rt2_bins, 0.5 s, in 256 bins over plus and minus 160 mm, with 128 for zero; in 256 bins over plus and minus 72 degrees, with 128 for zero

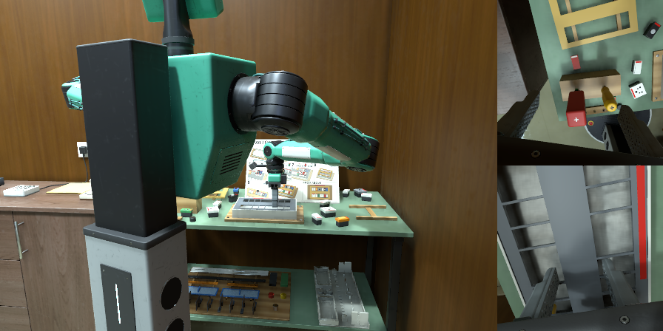R 574 -23 55, 0 0 -100, 94 34 0, 52. L 537 422 345, 0 0 -100, 1 -100 0, 93. Base. Camera -608 -531 459, 87 46 -20, 46 -89 -2

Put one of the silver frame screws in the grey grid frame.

0 121 68 173 128 128 128 134 64 81 129 128 128 144 203 128 128 128
